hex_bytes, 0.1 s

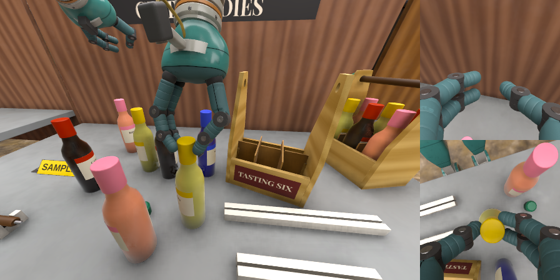R -32 102 178, -11 94 -31, -94 0 34, 19, tips 0 -17 146, 12 18 146, -12 20 146. L -246 -48 467, -7 41 91, 100 0 8, 22, tips 0 20 145, 12 -19 147, -12 -19 146. Base. Head 2 29. Camera 283, 0 48 88, 100 0 0

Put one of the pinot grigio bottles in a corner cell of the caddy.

800800800800800800F9D800800800800800800800800800800800800800800800D3C800800800800800800800800800800800800800800
